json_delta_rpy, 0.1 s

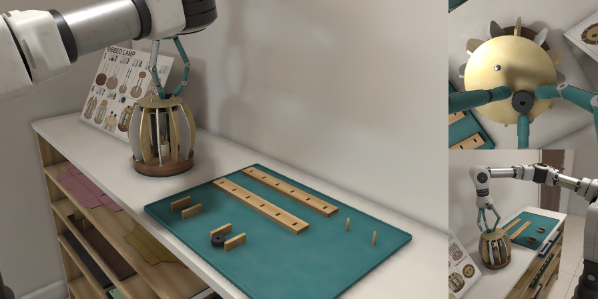R 541 161 205, 0 0 -100, 83 56 0, 33, tips 0 -23 199, 20 12 199, -20 12 199. Base. Camera 59 -778 478, 54 75 -39, 81 -58 -1

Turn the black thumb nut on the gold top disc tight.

{"arm": {"rotation": {"roll": 0.0, "pitch": 0.0, "yaw": -0.4}, "grip": 0.18, "thumb": {"thumb_x": 0.0, "thumb_y": 1.3, "thumb_z": 0.0}, "index": {"index_x": -1.8, "index_y": -1.4, "index_z": 0.0}, "middle": {"middle_x": 1.8, "middle_y": -0.3, "middle_z": -0.1}}}
